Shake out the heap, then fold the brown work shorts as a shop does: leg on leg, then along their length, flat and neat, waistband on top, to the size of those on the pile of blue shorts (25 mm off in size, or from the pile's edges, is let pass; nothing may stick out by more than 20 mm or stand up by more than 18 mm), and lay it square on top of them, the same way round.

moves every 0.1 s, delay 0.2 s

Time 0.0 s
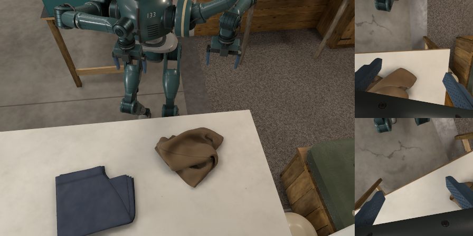C554 R450708465500600499598500483110e384664500 L548700466500600500598500482110e579658534

hold
B502502502
B509506506
B517512512
B526519518
B533525524
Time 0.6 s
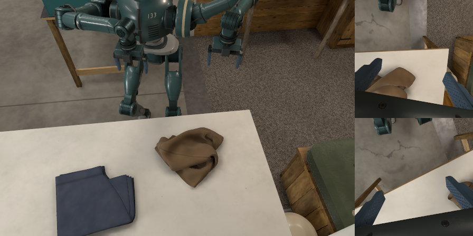C554 R452708463500600499599500484110e386664498 L550700465500600500599500483110e580658533

B538530528
B542533531
B545534533
B546535534
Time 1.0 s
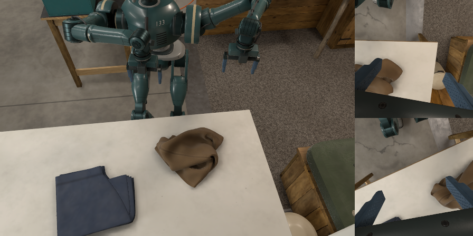C554 R470708446500600499600500492110e399664478 L567700455500600500600500491110e591658526

B547536534
B545534533
B541531530
B536528526
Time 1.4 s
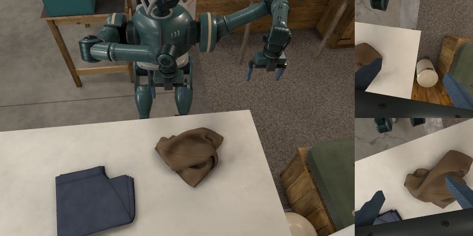C554 R499708422500600499600500503110e427664443 L595700443500600500600500503110e611658516

B530523522
B523517517
B516512512
B507506506
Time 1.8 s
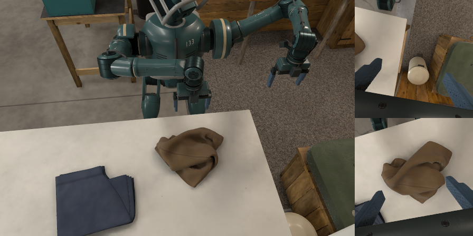C554 R516708411500600500600500510110e441664428 L610700438500600500600500509110e621658512

hold
hold
hold
hold
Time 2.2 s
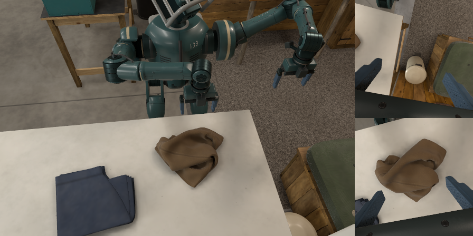C554 R520708409500600499599500511110e447664423 L614700437500600500599500511110e624658511

hold
hold
R485510499500507500492
R470521498500514500484
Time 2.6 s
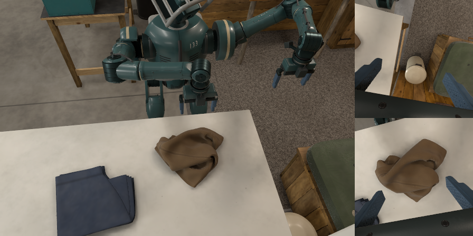C554 R520708409500600499599500511110e447664423 L614700437500600500599500511110e624658511

R464524497500516500500
R465524498501516500487
R466524498501516500500
R465524498500516500492
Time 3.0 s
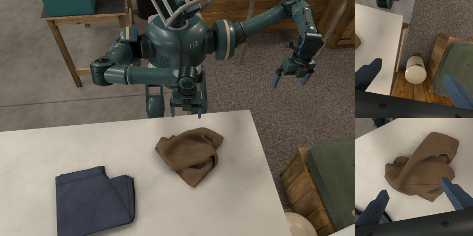C554 R508716408500600499600500492090e436667422 L613700437500600500599500511110e624658511

R465524498500515500500
R466524498501515500492e468508508
R465524497501516501500
R468521497500515501500
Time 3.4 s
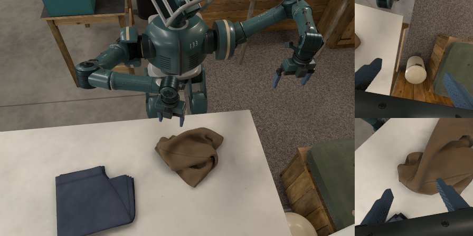C554 R492727407501600500595499468073e420672424 L614700437500600500599500511110e624658511

R480513499500509500500
R494504500
hold
hold
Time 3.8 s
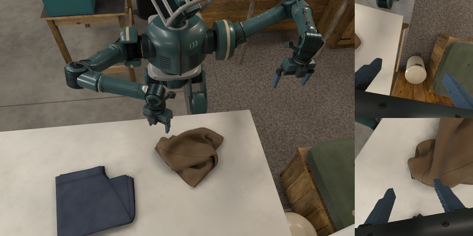C554 R481735406500600500588500452069e409676427 L614700437500600500599500511110e624658511

R500521499
R500542499
R500547500
R500542500
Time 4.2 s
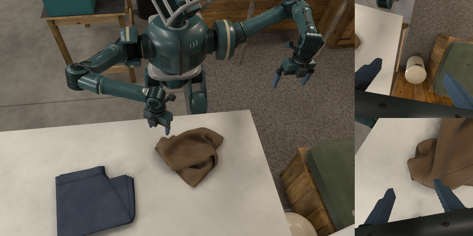C554 R481741406500600500588500453069e409677427 L614700437500600500599500511110e624658511

R500534500e503512496
R500528499500501500500
R500523499
R500519500
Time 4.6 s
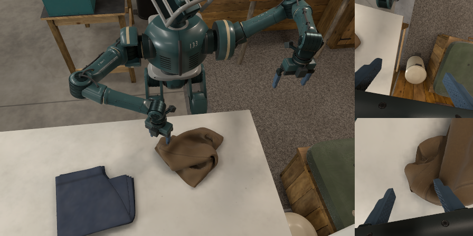C554 R481758406500600500588500453069e410685424 L614700437500600500599500511110e624658511

R500514500
R500510500
hold
R500502500
